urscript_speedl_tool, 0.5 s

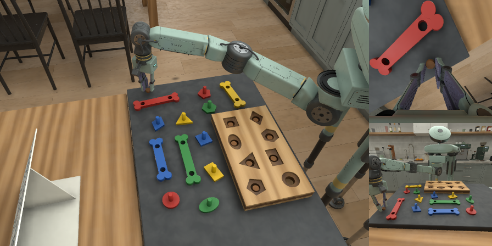R -164 789 902, 0 100 0, -92 0 38, 21. Base. Camera 822, -1 75 66, 100 1 0

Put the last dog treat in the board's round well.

speedl(in_tool([0.055, -0.153, -0.088, 0.00, 0.00, 0.00]), a=5)
rq_move(216)
set_base([0.000, 0.000, 0.000])
